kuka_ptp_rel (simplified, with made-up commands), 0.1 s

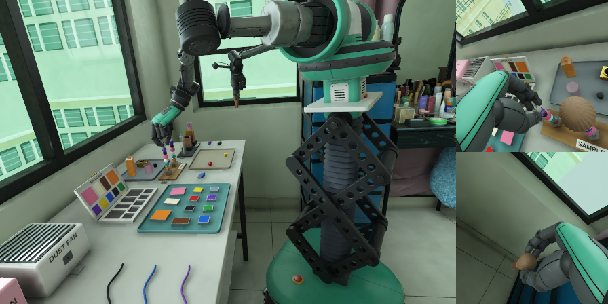R joints 96 35 -104 87 57 -92 114, 577 -223 207, 0 -2 -100, 50 -86 2, 26, tips 15 25 124, 24 66 125, 7 66 125, -10 43 56, -22 42 51. L joints 101 59 -124 103 -131 79 -52, 504 371 137, 10 1 -99, -35 -94 -4, 7, tips 14 -35 125, 25 -57 127, 6 -57 125, -10 -41 60, -21 -40 55. Torso joints 301. Base. Camera -242 971 414, 57 -75 -34, -81 -58 -8

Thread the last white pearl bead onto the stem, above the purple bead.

R: PTP_REL {A1 -0.01, A2 -0.03, A3 0.00, A4 -0.06, A5 0.00, A6 0.02, A7 -0.02}
R: GRIP(11.7)
L: PTP_REL {A1 -0.23, A2 -0.20, A3 0.00, A4 -0.30, A5 -0.04, A6 -0.19, A7 0.07}
L: GRIP(0.0)
L: SET_thumb({thumb_x -0.2, thumb_y 3.1, thumb_z 0.6})
L: SET_index({index_x 0.5, index_y -2.9, index_z 0.9})
L: SET_middle({middle_x 1.0, middle_y -1.1, middle_z 1.0})
